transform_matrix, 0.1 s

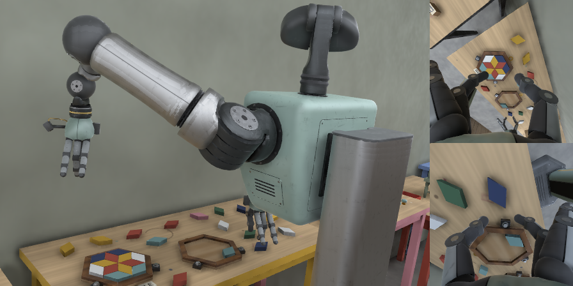R 362 -225 71, 1 0 -100, -94 34 -1, 47, tips 0 -33 145, 23 99 132, 0 31 147, -23 99 132. L 582 318 302, 0 0 -100, 83 -55 0, 47, tips 0 34 145, 23 -103 129, 0 -31 147, -23 -103 129. Base. Camera -505 818 646, 72 -67 -20, -67 -74 10
right matrix: -0.345 -0.939 0.008 0.362 -0.939 0.345 -0.003 -0.225 0.000 -0.008 -1.000 0.071; gripper: 0.047; thumb: 0.000 -0.033 0.145; index: 0.023 0.099 0.132; middle: 0.000 0.031 0.147; ring: -0.023 0.099 0.132
left matrix: 0.551 0.835 -0.005 0.582 0.835 -0.551 -0.001 0.318 -0.004 -0.003 -1.000 0.302; gripper: 0.047; thumb: 0.000 0.034 0.145; index: 0.023 -0.103 0.129; middle: 0.000 -0.031 0.147; ring: -0.023 -0.103 0.129
base: 0.000 0.000 0.000

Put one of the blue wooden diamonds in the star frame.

right matrix: -0.424 -0.906 0.007 0.361 -0.906 0.424 -0.003 -0.255 0.000 -0.007 -1.000 0.061; index: 0.023 0.103 0.128; ring: -0.023 0.102 0.129
left matrix: 0.551 0.835 -0.004 0.582 0.835 -0.551 0.000 0.318 -0.002 -0.004 -1.000 0.303; thumb: 0.000 0.033 0.145
